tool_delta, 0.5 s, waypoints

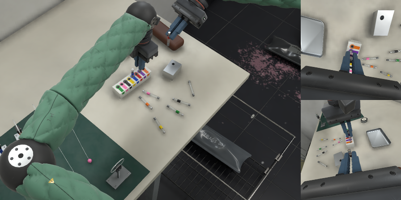R 104 883 851, -62 50 -60, -70 0 72, 8. L 1 922 752, 0 100 0, 70 0 -72, 8. Camera 988, 3 83 55, 100 -4 0

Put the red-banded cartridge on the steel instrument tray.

R500500500500500500497 L500500513500500500497
